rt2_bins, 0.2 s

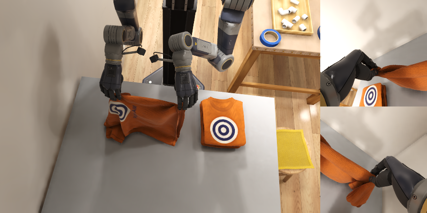R 422 -196 1037, 25 0 -97, 97 0 25, 0, tips 15 37 125, 21 51 126, 6 52 126, -12 47 122, -27 49 109. L 441 58 1055, 40 10 -91, -89 -22 -41, 0, tips 14 -38 124, 21 -50 126, 5 -48 125, -13 -47 121, -28 -49 109. Base. Camera 797 34 1890, -38 -6 -92, -13 99 -1

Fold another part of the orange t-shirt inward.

0 117 129 116 129 134 128 255 128 128 128 128 128 128 128 128 128 128 128 128 128 128 128 118 128 121 125 133 130 255 128 128 128 128 128 128 128 128 128 128 128 128 128 128 128 128 128 128
